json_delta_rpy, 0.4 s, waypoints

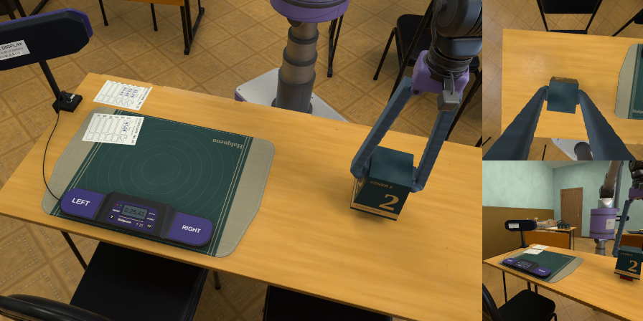R 727 -438 127, -1 1 -100, -81 -59 0, 94. Camera 947 -1011 846, -48 36 -80, 59 81 1

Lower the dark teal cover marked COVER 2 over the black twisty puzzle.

{"arm": {"position": {"x": 0.4, "y": -0.2, "z": -32.2}, "rotation": {"roll": -0.1, "pitch": -0.2, "yaw": 0.0}, "grip": 0.48}}
